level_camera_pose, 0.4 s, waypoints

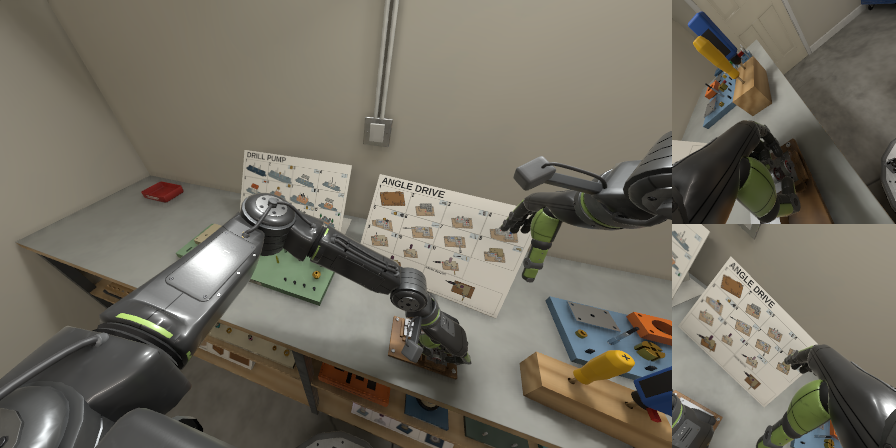R 314 280 269, 0 100 0, 30 0 95, 96, tips 15 -12 123, 21 106 124, 4 106 125, -13 107 122, -28 104 102. L 231 568 198, -1 100 -2, -95 0 32, 17, tips 17 -24 107, 17 -69 108, 6 -44 73, -10 -41 64, -21 -38 57. Base. Head 18 40. Camera 594, 0 64 77, 100 0 0
R578570317500600500530500595096t500500500i500500500m500500500r500500500l500500500 L558642300499600498405500532017t500500500i500500500m500500500r500500500l500500500 B500500500 E500500

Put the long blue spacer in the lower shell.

L557640300499600498405500532017t499501500m500500501r500500502l500500502
